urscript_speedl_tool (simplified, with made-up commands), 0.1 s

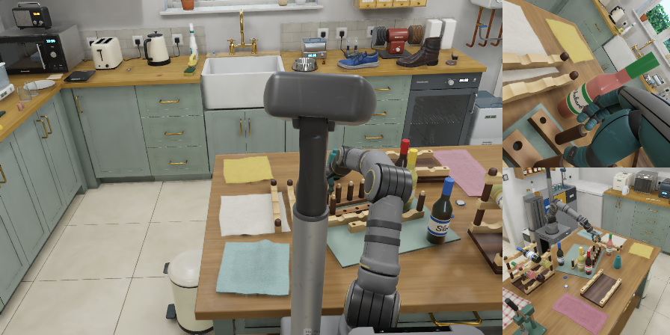R 230 782 1167, 5 100 8, -33 -6 94, 32, tips 13 17 104, 20 62 106, 5 61 105. Base. Camera 908, -2 51 86, 100 4 0

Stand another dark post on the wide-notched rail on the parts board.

speedl(in_tool([-0.053, -0.023, -0.018, 0.14, 0.15, 0.63]), a=5)
rq_move(154)
set_thumb([0.000, 0.000, 0.000])
set_index([0.000, 0.000, 0.000])
set_middle([0.000, 0.000, 0.000])
set_base([0.000, 0.000, 0.00])
